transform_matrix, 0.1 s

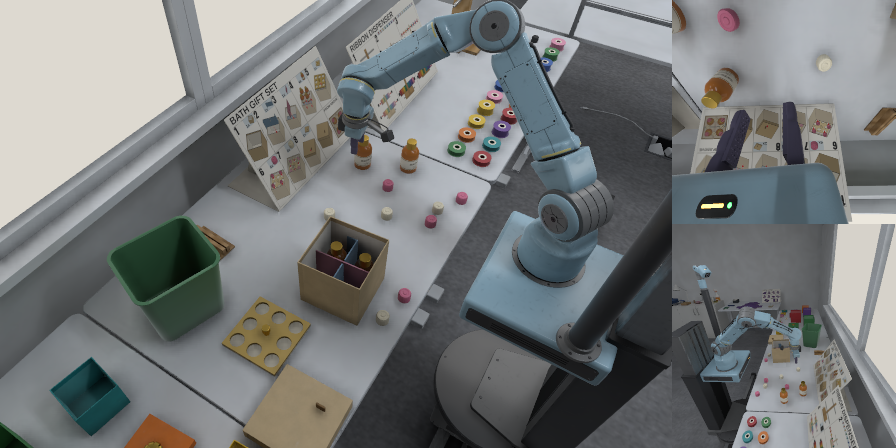R 601 -11 200, 0 0 -100, -18 98 0, 41. Base. Camera 101 884 1093, 34 -55 -76, -85 -53 1
matrix: -0.984 -0.178 0.003 0.601 -0.178 0.984 0.001 -0.011 -0.003 0.000 -1.000 0.200; gripper: 0.041
base: 0.000 0.000 0.000

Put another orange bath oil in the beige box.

matrix: -0.984 -0.177 0.005 0.620 -0.177 0.984 -0.001 -0.060 -0.005 -0.002 -1.000 0.193
